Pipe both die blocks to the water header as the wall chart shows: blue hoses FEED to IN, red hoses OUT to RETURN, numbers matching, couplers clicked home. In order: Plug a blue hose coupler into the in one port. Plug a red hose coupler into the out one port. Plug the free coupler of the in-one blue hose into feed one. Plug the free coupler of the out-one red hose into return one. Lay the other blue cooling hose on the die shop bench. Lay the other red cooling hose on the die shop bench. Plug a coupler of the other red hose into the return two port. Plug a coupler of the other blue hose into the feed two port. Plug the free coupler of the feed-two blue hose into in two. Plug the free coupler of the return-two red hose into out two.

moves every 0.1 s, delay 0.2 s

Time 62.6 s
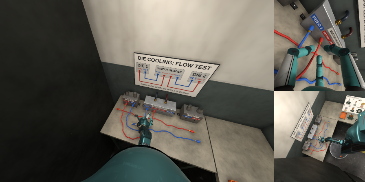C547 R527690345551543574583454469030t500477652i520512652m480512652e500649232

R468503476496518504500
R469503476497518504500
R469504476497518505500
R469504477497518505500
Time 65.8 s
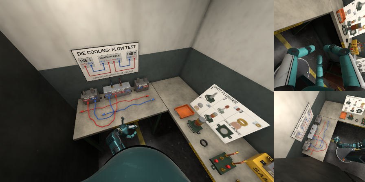C547 R496694321576558530559460430030t500477652i520512652m480512652e503650240

B532500463
B545498446
R502502504 B555497435
B561496427
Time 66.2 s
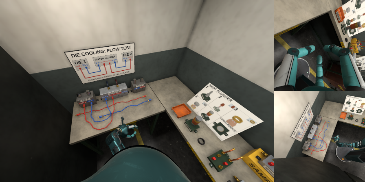C546 R496694321576558530558460430030t500477652i520512652m480512652e504650241

B564496425
B564496425
B560496430
B552497439
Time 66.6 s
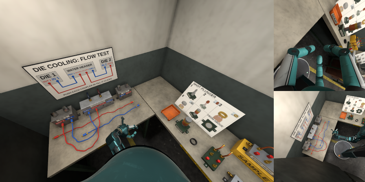C547 R497695320576558529558459430030t500477652i520512652m480512652e504650238

B542498451
B529499467
B514499484
R498498496 B506499502
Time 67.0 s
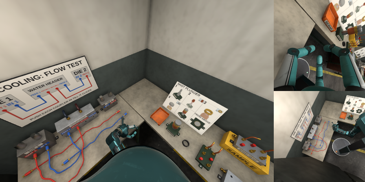C547 R496695320576558529558459430030t500477652i520512652m480512652e503649237

B509500521
B518500537
B526501551
R500503506499499500500 B532501562
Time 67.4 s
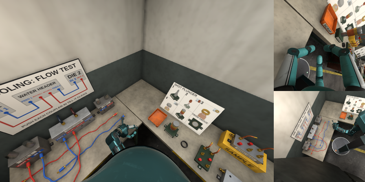C547 R496694321576558530558460430030t500477652i520512652m480512652e503650241

B537502571
R499500501 B540502575
B540502576
B538502573
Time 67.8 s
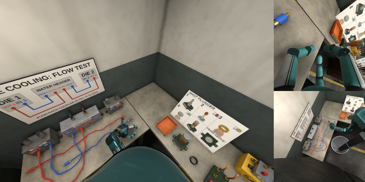C547 R496695320575558530559459430030t500477652i520512652m480512652e503650238

B534502566
B528501554
B521501541
B513500526
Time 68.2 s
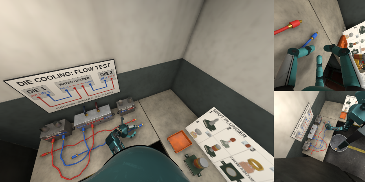C547 R496694320576558530559459430030t500477652i520512652m480512652e504650239

R500499497
R501499497
hold
hold
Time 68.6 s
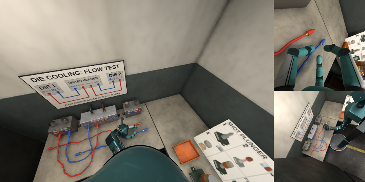C547 R496695320576558530559459430030t500477652i520512652m480512652e503650238

hold
hold
hold
hold
